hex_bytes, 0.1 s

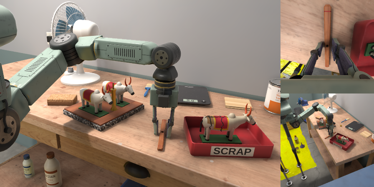R 79 396 695, 0 100 0, 99 0 -16, 28. Base. Camera 417, 1 36 93, 100 -2 0

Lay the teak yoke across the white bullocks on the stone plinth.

8008007F4800800800EE8800800800
